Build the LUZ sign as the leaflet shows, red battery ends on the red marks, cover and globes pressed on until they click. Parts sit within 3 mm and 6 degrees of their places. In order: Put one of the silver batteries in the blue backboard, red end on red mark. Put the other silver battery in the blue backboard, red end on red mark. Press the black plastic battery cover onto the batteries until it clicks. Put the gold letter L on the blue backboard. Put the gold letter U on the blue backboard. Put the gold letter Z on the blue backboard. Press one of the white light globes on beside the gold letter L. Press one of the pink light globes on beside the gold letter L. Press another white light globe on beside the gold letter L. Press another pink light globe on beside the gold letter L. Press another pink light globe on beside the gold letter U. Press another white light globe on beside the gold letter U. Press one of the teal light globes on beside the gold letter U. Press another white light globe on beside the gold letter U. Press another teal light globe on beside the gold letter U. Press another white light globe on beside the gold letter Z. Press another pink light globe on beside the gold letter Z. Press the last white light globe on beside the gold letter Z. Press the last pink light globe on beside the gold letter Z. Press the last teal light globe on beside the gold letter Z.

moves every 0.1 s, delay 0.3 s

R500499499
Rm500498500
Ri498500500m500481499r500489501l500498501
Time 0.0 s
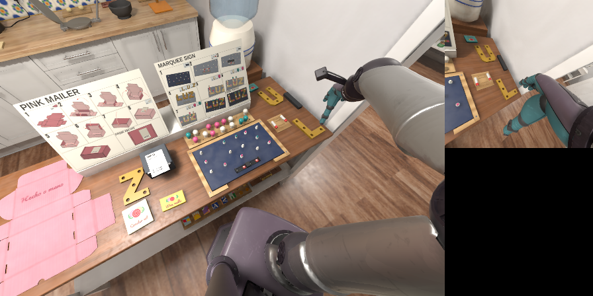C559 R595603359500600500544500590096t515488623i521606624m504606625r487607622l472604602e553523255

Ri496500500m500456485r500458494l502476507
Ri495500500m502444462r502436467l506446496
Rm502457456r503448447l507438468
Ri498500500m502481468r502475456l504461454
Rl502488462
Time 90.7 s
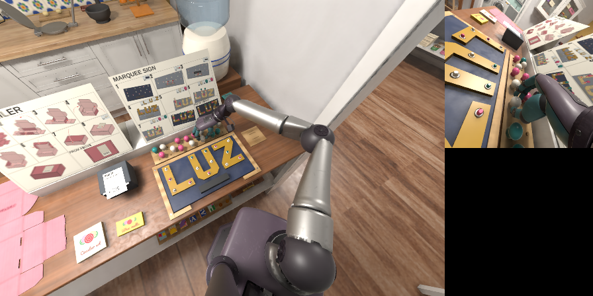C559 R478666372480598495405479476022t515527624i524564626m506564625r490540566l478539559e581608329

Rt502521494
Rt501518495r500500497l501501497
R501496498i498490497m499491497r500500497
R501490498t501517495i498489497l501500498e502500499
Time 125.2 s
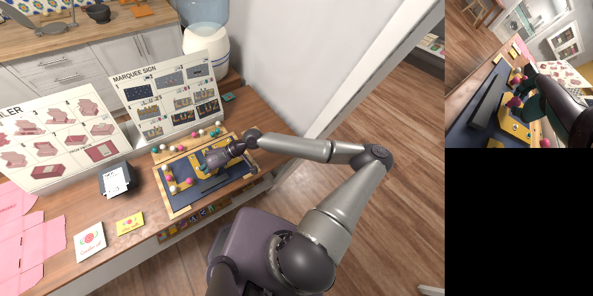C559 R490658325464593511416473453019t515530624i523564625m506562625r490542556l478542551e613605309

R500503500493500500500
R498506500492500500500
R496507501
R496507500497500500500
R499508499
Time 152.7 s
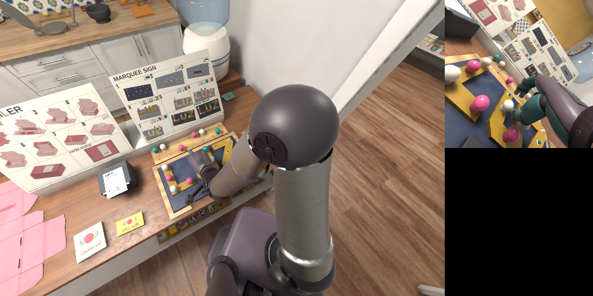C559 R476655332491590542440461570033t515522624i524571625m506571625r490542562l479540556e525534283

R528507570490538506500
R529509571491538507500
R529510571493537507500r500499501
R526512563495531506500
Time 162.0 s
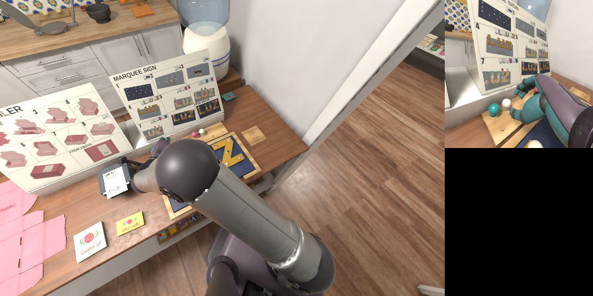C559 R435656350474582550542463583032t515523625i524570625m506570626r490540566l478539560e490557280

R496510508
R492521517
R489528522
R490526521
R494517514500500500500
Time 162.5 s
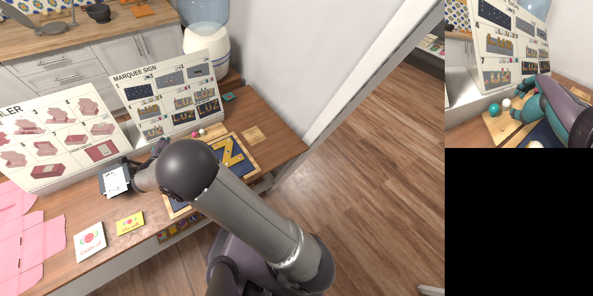C559 R434658351474582550542463583032t515523625i524570625m506570626r490540566l478539560e490557281

hold
hold
hold
hold
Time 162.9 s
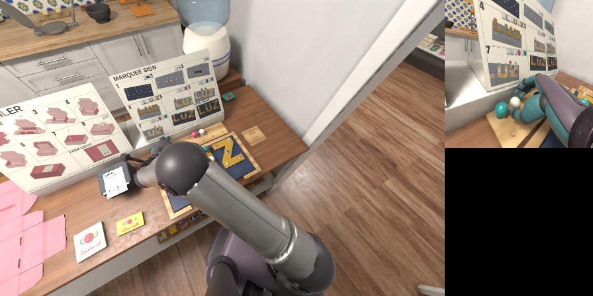C559 R431666358475583550542463583032t515523625i524570625m506570626r490540566l478539560e486566285

Rt500506500i500495500m500495500
hold
Rt500506500i500495500m500494500
Rt500506500i500495500m500494500
Rt500501500i500495500m500499500
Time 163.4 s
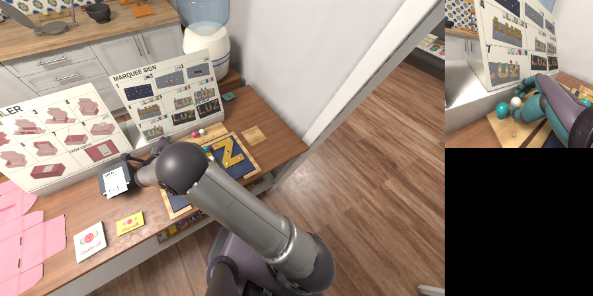C559 R431666358475583550542463583027t515526625i524568625m506568626r490540566l478539560e486567285

Rt500506498i500498499m500497498
Rt501517495i499494498m500493497r500501498l501501498
Rt503526491i498491497m500489495r500500497
R501496499t502520493i498492497m500490496l501501497
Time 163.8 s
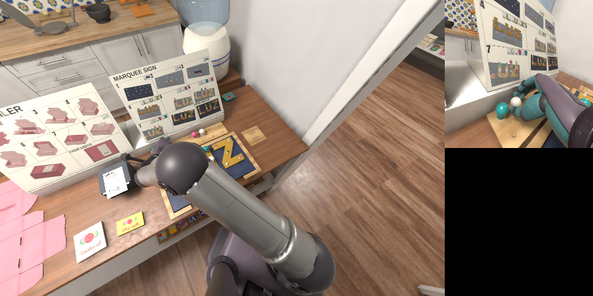C559 R431666358475583550542463583021t515528625i524564626m506565626r490540566l478539560e486566285

R501491499i498490497r500500497
R503481499r500500497l500500498
R507471498500501500500r500500497l500500498
R519465494501503500500e515472490
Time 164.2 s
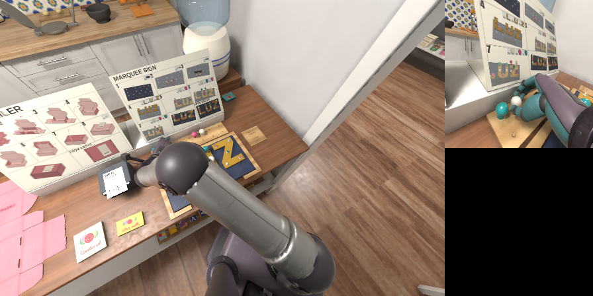C559 R431666358475583550542463583018t515531624i524564625m506564625r490540563l479540557e486566285

R536467489501506500500t502519494r500500497l500501498e519467487
R551474484501508499500e521467486
R561482481501509499500r500501497l500501498e522469487
R565489480501510499500t502521493i498489497m499488496l500501498e521473488
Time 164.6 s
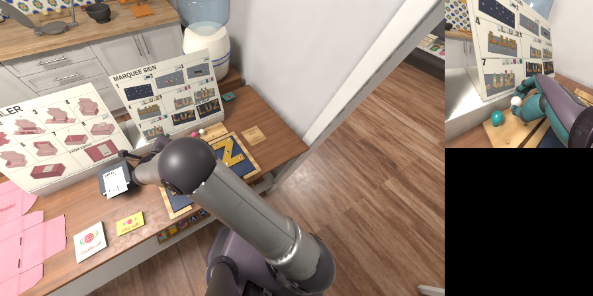C559 R434657357475582551544462582019t515531624i524564625m506564625r490540560l479540555e489561284

R567492480501510499500t502524492i498488496m499487495e519476489
R567493480501511499500t503526490i498487495m499486494r499501499l500501498e519479490
R567493480501511499500e519480490
R567494480501511499500i498487496r499501499
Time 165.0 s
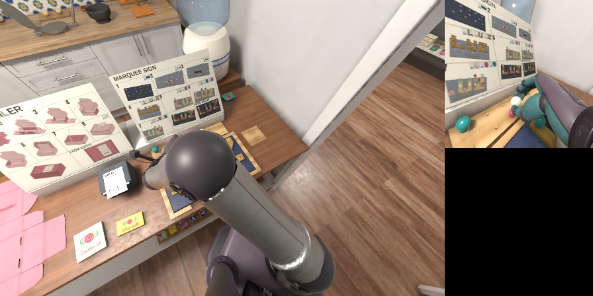C559 R453651351481582554551461577018t515531624i524564625m506564625r490541557l478541552e496550279

R567494480501511499500r500502499
R567494480501511499500
R567494480501511499500
R566499480501510499500
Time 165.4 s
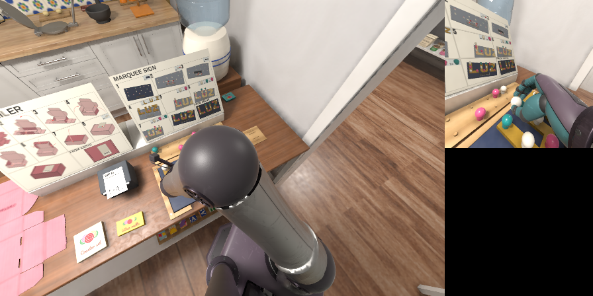C559 R475649345488581557559460570018t515531624i524564625m505564625r490542556l478542551e503543276

R564507481501510499500
R553519484501508499500e492507505
R536529489501507499500
R519530493
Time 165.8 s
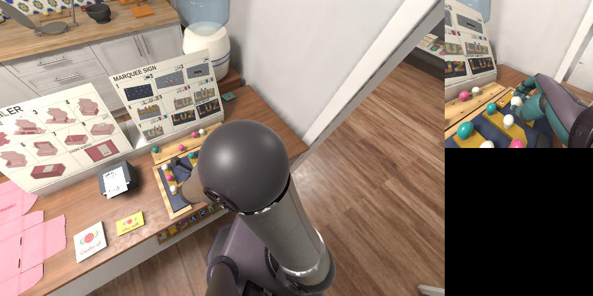C559 R496648339495581559567459562018t516531624i524564625m505564625r490543556l478542551e509538274

R508521497t501526490
hold
hold
hold
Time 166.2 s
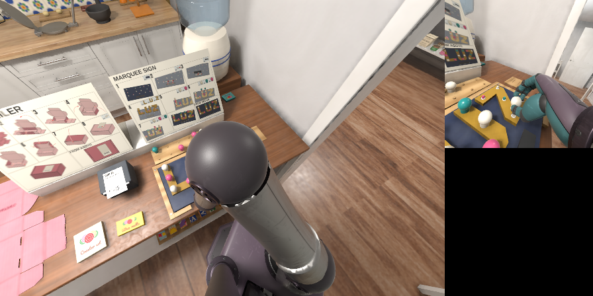C559 R508656335500580560571458557018t515531624i524564625m505564625r490543556l478542551e505541276

hold
R500501497
R499502495
R499503495
R500504497
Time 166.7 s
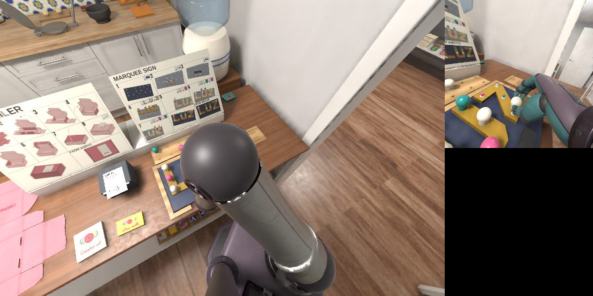C559 R509658335501580560571458557018t515531624i524564625m505564625r490543556l478542551e503543278

R502505500
R504506502
R503507502
R502509500
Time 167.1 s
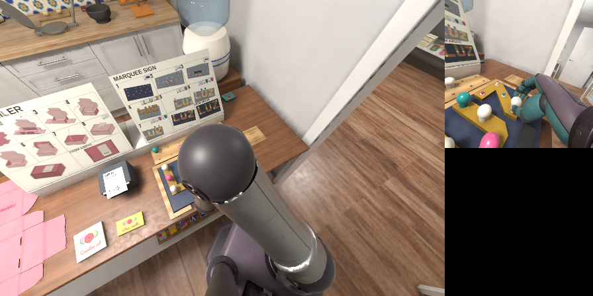C559 R508659334501580560571457557018t515531624i524564625m505564625r490543556l478542551e502544278

R500512499
R501515499
R501515499
R501512500t503526490
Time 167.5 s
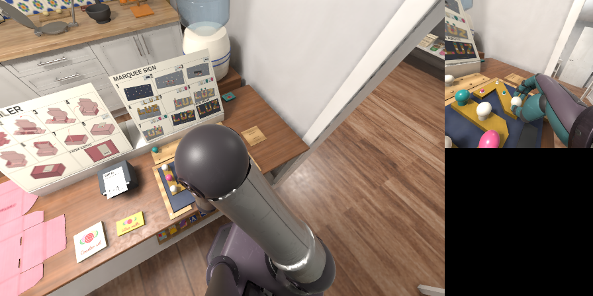C559 R509661335500580560571457557018t515531624i524564625m505564625r490543556l478542551e500546279

R501506500
R502500501
R502497501
R502496501
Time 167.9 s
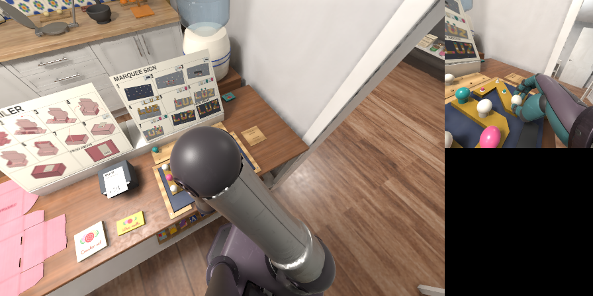C558 R508663335501579561571456556017t517534623i525567626m505566625r490543556l478542551e498549281

R502496500
R501497500
Ri498487496m501487495
hold
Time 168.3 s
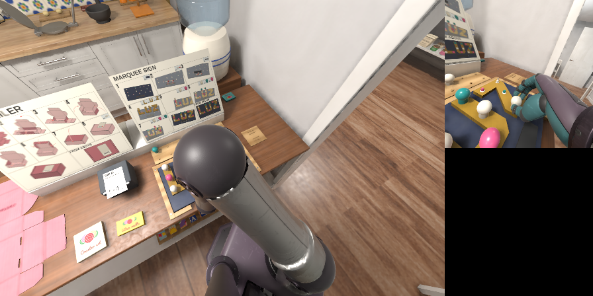C559 R509662335500580560570457557018t516532624i524565626m505564625r490543556l478542551e500547280

hold
R501499500t501514496i499494499m499493498
R501500500t500501500i499500500m499500500
Rt500498500i500502500m499502500
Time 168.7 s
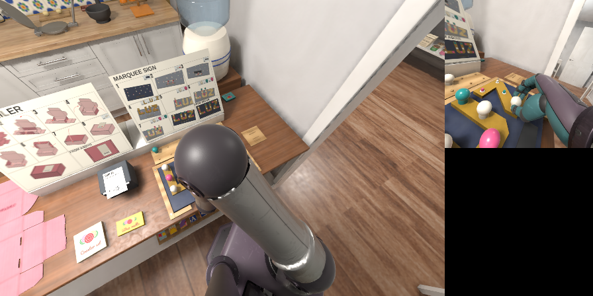C559 R509662335501580560571458557019t515531624i524564626m506564626r490543556l478542551e500547279

Rt500497500i500505500m500504500
Rt500493499i500507499m500507499r500499502l500499501
R501498499i500505500m501506500r500496504l501497503
R498487500499501500500i500502500m501502500r500499505l500499504
R492474503498501500500t500499500r500499503l501498504
R477468510494504499500r500501505l500499506
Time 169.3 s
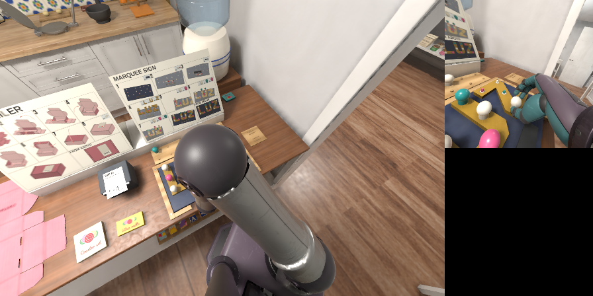C559 R509662335501580560571457556029t515525624i524570625m505570625r490543557l478542551e500547280

R460470517490506498500
R446480523486509497500
R439488527484510497500r500500502l501500501e494509512
R437495528483510497500
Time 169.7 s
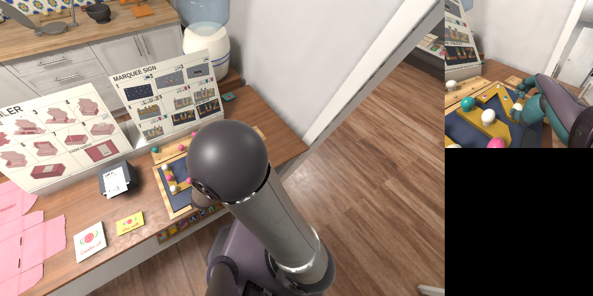C559 R505654336503582557572459556033t515523624i524571626m506570625r490541563l478539557e505542277

R436497528483510498500r500499501
R436498528483510498500r500499501
R437499528483511499500
R437501528483510499500
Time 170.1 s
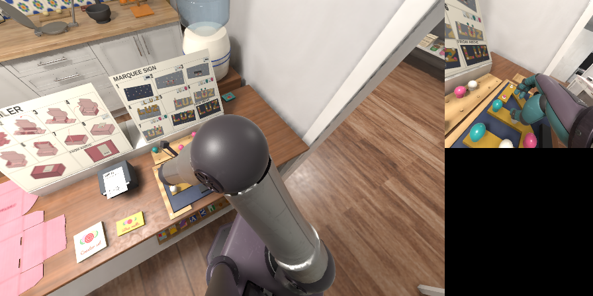C559 R486651344511591541577466554032t515523624i524571626m506570625r490541565l479539559e506542280

R440504527484510500500
R450511522488507500500
R464517516491505501500
R480516509
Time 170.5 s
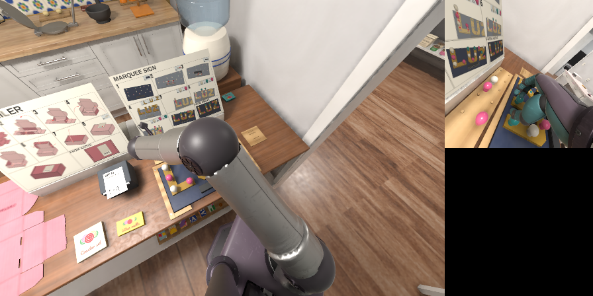C559 R465651353517596521583474550032t515523624i524571626m506570625r490540566l479539559e499555290

R491509504498501501500
hold
hold
hold
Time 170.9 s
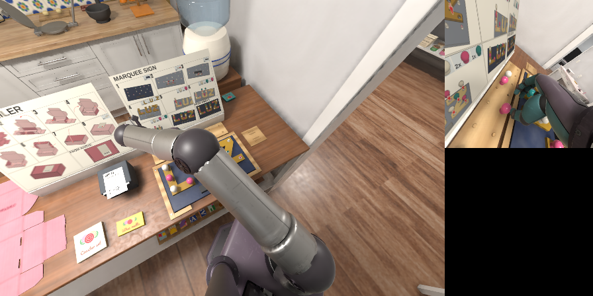C559 R453656357518598510586479547032t515523624i524571626m506570625r490540566l479539559e491571297

R500510500e494508498
R500520499
R500527499
R500525499
R500516499501500500500
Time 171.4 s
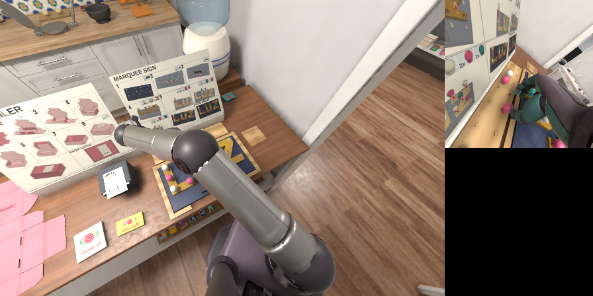C559 R453657358518598510586480547032t515523624i524571626m506570625r490540566l479539559e490573297

R501508499
hold
hold
hold
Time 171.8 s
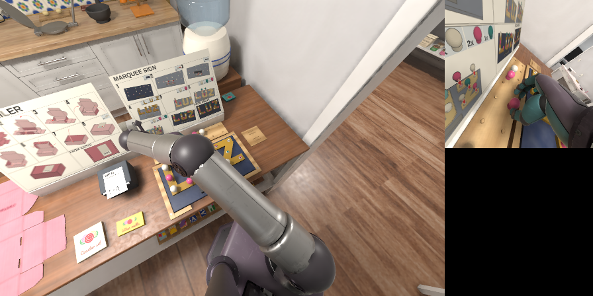C559 R453665358518598510586479547032t515523624i524571626m506570625r490540566l479539559e488578297

Rt500504501i500494500m500495500
R501500499
Rt500504500i499493500m500495500
Rt500506500i499493500m500494500
Rt500506500i500494500
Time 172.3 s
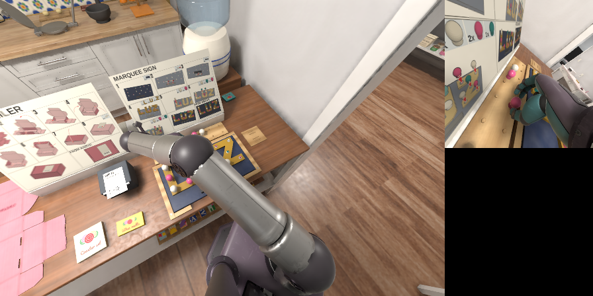C559 R453666358518598510586479547031t515524624i524570626m506569626r490540566l479539559e488578297

Rt500505499i500497499m500498499
Rt501515495i499493497m500494497r500500498l500501498
Rt502525490i498489495m499490494r500500497l500500497
Rt503527489i498487495m499487494l501500497
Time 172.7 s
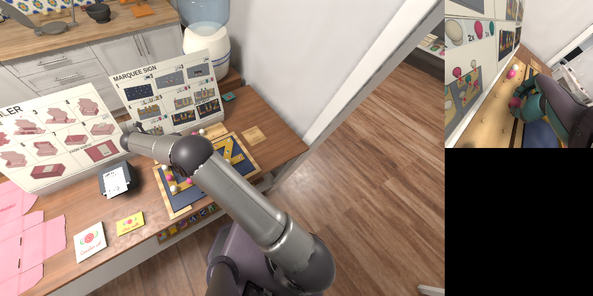C559 R453666358518598510586479547021t515527625i524563626m506564626r490540566l479539559e488578297

Rt503526490i497485495m499486494r500500497l501500497
Rt503525491r500500497
Rl500500498
Rr500500497l500500498
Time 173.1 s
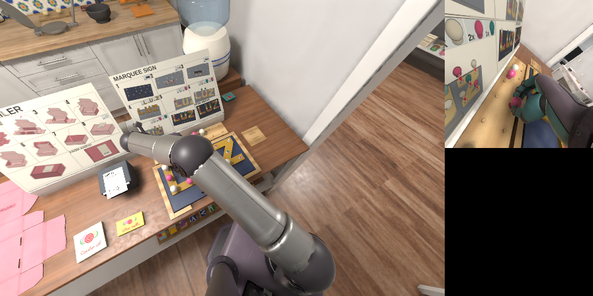C559 R453666358518598510586479547018t515530624i524562625m506564625r490540563l479539557e488578297

R501494498
R501487498r500501497l500501498
R504473498
R509463498
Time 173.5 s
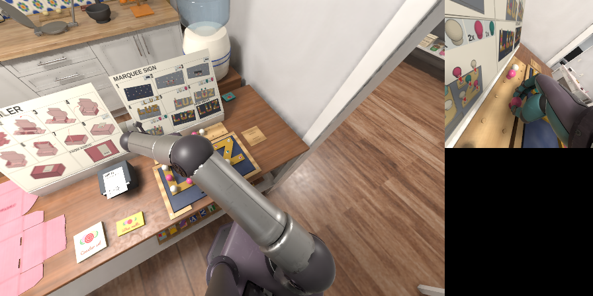C559 R453666358518598510586479547018t515530624i523562626m506563625r490540560l479539554e488578297

R526460495r499501499l500501499
R543464492500500499500
R559474489e534448490
R567484487r500501499l500501499
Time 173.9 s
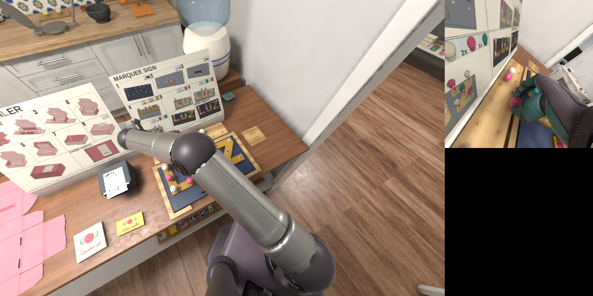C559 R454659358518598510586479547018t515530624i523562626m506563625r490541558l479540552e490573297

R571491486501501498500
R572495486
R572496486
R571496486500500498500e532469486
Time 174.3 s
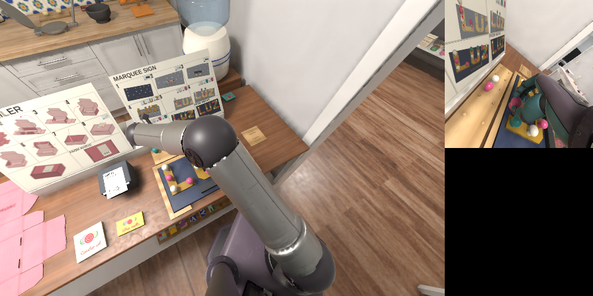C559 R469650355519598511585479548018t515530624i523562626m506563625r490542557l478541551e500557294

R571495486
R571496486500500498500
R571502486
R567510487501500498500
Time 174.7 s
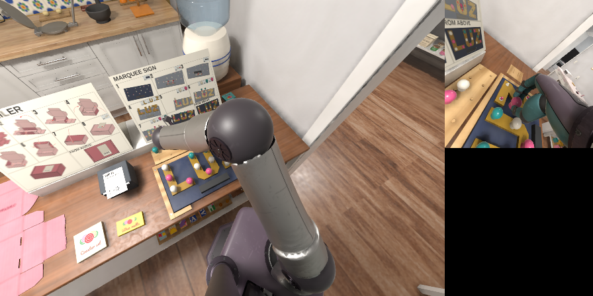C559 R492649351520597511585477547018t515530624i523562626m506563625r490542556l478542551e512545290

R551522489
R532530492
R515526496
R507515498
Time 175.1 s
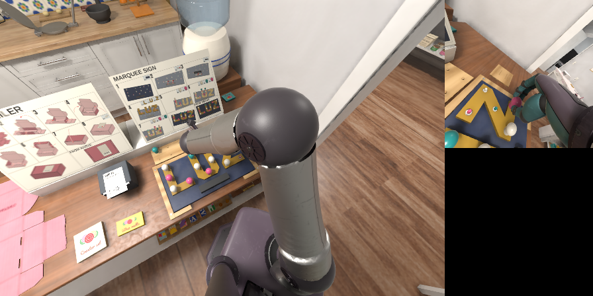C559 R515649347522597512585475547018t515530624i523562626m506563625r490542556l478542551e521537286

hold
hold
hold
hold
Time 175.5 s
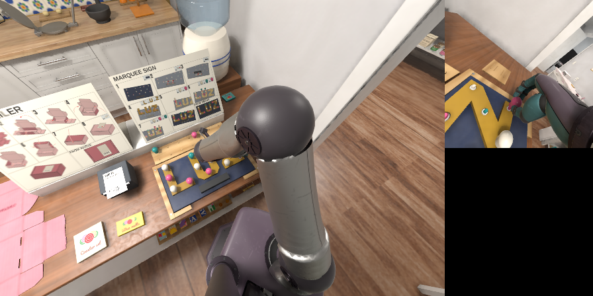C559 R523657345523597512584474547018t515530624i523562626m506563625r490542556l478542551e521539289

R500502499e495502500
R500505498
R502507498
R504508498
R503508498
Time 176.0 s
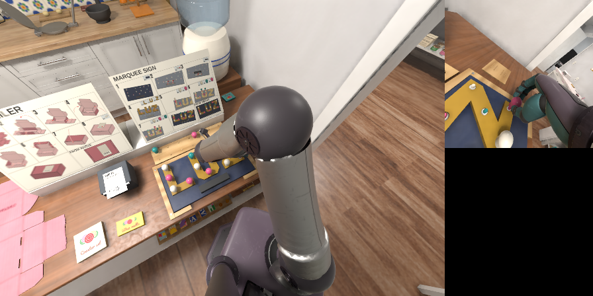C559 R523658345523597512584474547018t515530624i523562626m506563625r490542556l478542551e521540289

R501509499
R500512499
R500515499
R500514499
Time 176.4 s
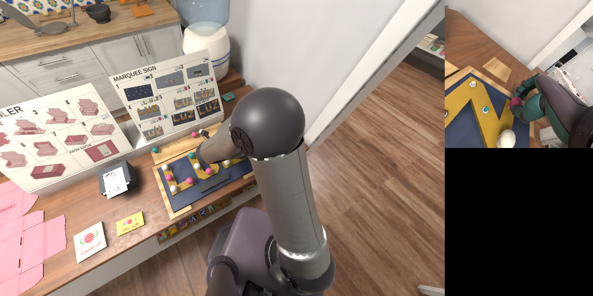C559 R524661345523597512584474547018t515530624i523562626m506563625r490542556l478542551e519541290

R500512499
R501506499
R501501499
R501499499
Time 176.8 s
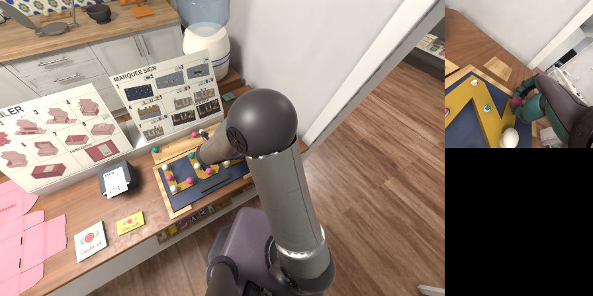C559 R524662345523596513584473546017t515531624i523562626m505564625r490542556l478542551e518543292

R501497499
hold
hold
Rt503527490i498486495m500488495r500501499
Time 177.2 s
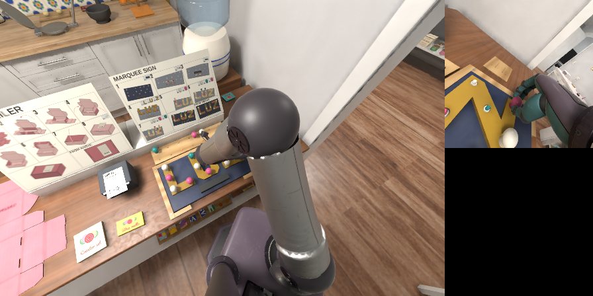C559 R524662345523596512584474547018t515530624i523562626m505564625r490542556l478542551e518542292

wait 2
Rt501514496i499493498m500494498
R501499499t500499500i499500500m500499500r500499500
Rt500498500i500502500m500502500
R501500499t500496500i500504500m500504500
Rt500495500i500508500m500507500r500499502l500499501
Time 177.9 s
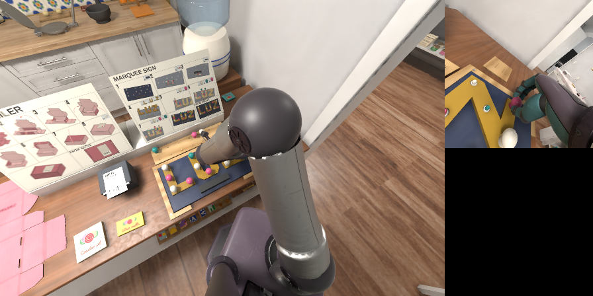C559 R524662345523597512584474547018t515530624i524562626m505563625r490543556l478542551e518542291

R499498500t500495500r500499503l501498505
R494489504500499501500t500498500m501503500r500499507l500499504
R485479510501496502500r500499506l501498504
R471478520503490503500l500499504
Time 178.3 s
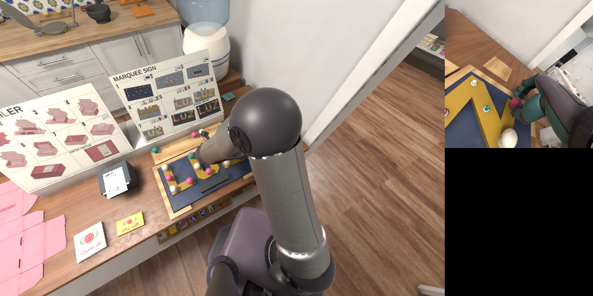C559 R524662345523597512584474547027t515525624i524566626m505567625r490542556l478542551e519542291

R458483529505485505500r500500502l501499504e496499494
R450491535506481506500r500500502
R447496537507479507500r500500502
R448498536507478508500r500500502l500500501
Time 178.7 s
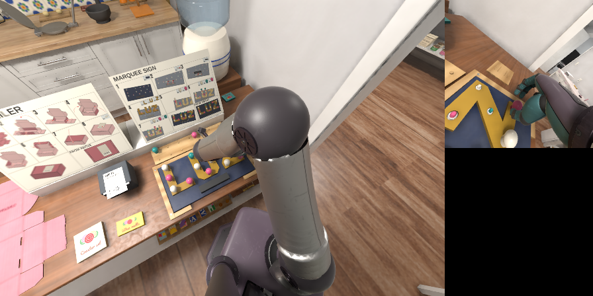C559 R520657348521597514583475550033t515523624i523571626m506570625r490540563l479539556e520540289

R448499536507477509500
R447500537506477509500
R448501538505478509500e491512511
R453502535504481508500
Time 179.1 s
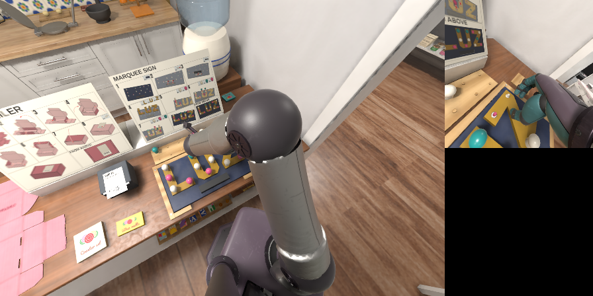C559 R503655360510597524572477565033t515523624i523571626m506570625r490540565l479539559e518541290

R461504529503485507500
R475504518
hold
R496500502
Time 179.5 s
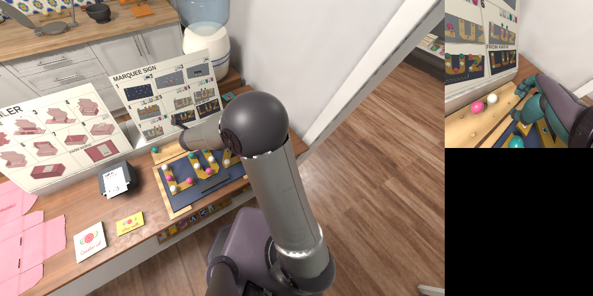C559 R485655373494595529556479580033t515523624i523571626m506570625r490540566l479539559e515545293

hold
R500499499
hold
hold
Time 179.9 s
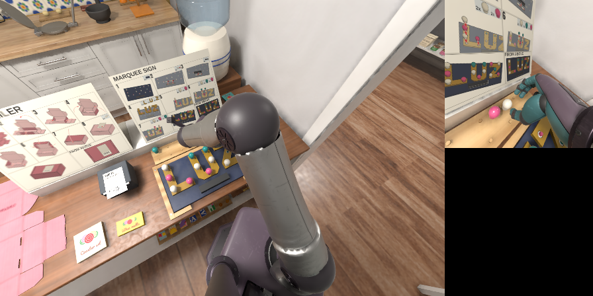C559 R479656377488595530551480584033t515523624i523571626m506570625r490540566l479539559e514547295

R499511504
R497522508
R496529511
R497527510501499500500
R498518506
R500509502
